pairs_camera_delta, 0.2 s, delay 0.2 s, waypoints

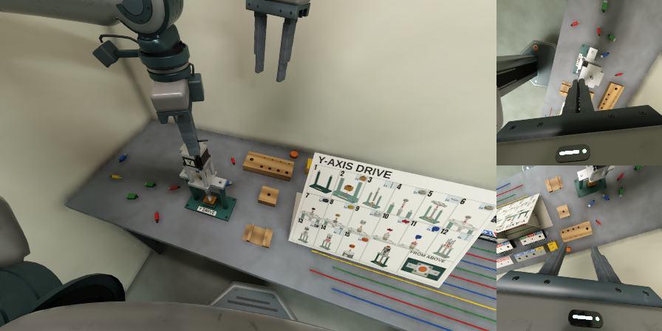R 56 -242 475, -1 64 76, -73 -53 44, 60. L -123 -39 419, -1 64 77, -16 -76 63, 3. Base. Head 9 50. Camera 1397, 0 -64 -77

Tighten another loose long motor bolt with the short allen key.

R: position x=+0 y=+0 z=+0 | L: position x=+1 y=+1 z=+2 rotation rx=-0.3 ry=+39.3 rz=+46.8 grip=-3 | base forward=+0 left=+0 turn_left=+0.0 | head pan=+0.0 tilt=-0.1
